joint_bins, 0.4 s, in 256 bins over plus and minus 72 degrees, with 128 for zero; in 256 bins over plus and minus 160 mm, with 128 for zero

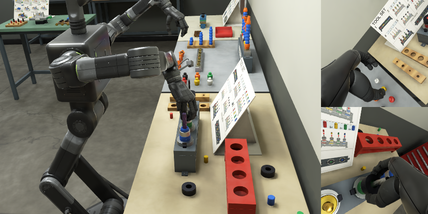R joints 104 21 -112 112 73 -97 139, 421 -103 169, -2 0 -100, 67 -75 -2, 43, tips 14 17 124, 24 75 125, 6 75 125, -10 43 56, -22 42 51. L joints 147 100 -112 113 98 -88 -3, 332 450 342, 0 0 -100, -94 34 0, 57, tips 15 -11 124, 24 -83 126, 6 -83 125, -10 -40 66, -22 -40 59. Torso joints 378. Base. Camera 531 -1297 832, -16 87 -46, 99 14 -7

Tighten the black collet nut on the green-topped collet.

128 128 128 128 128 128 127 77 125 118 130 129 134 129 128 132 129 128 128 128 128 128 128 128 128 128 128 128 128 128 151 128 128 128 128 128 128 128 128 128 128 128 128 128 128 128 128 128 128 128
